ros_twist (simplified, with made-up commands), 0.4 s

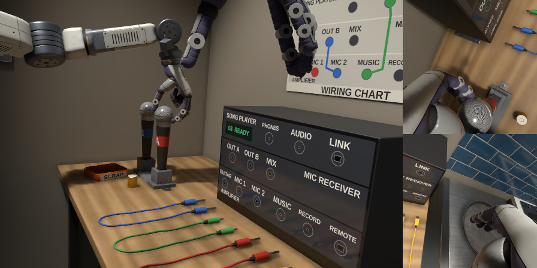R 643 -1 350, 0 0 -100, 100 0 0, 96, tips 15 -12 123, 21 106 124, 4 106 125, -13 107 122, -28 104 102. L 527 598 215, -46 7 -88, -89 0 46, 46, tips 14 -16 124, 24 -77 125, 6 -77 125, -10 -43 56, -22 -42 51. Camera 583 -385 334, 5 98 -17, 100 -4 6

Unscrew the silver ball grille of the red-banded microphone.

right_twist: {linear: {x: 0.000, y: 0.000, z: 0.000}, angular: {x: 0.00, y: 0.00, z: 0.00}}
right_gripper: {position: 0.096}
right_thumb: {thumb_x: 0.000, thumb_y: 0.000, thumb_z: 0.000}
right_index: {index_x: 0.000, index_y: 0.000, index_z: 0.000}
right_middle: {middle_x: 0.000, middle_y: 0.000, middle_z: 0.000}
right_ring: {ring_x: 0.000, ring_y: 0.000, ring_z: 0.000}
right_little: {little_x: 0.000, little_y: 0.000, little_z: 0.000}
left_twist: {linear: {x: -0.002, y: 0.004, z: 0.000}, angular: {x: 0.00, y: -0.01, z: 2.08}}
left_gripper: {position: 0.031}
left_thumb: {thumb_x: -0.001, thumb_y: 0.004, thumb_z: 0.000}
left_index: {index_x: 0.000, index_y: 0.000, index_z: 0.000}
left_middle: {middle_x: 0.000, middle_y: 0.000, middle_z: 0.000}
left_ring: {ring_x: 0.000, ring_y: 0.000, ring_z: 0.000}
left_little: {little_x: 0.000, little_y: 0.000, little_z: 0.000}
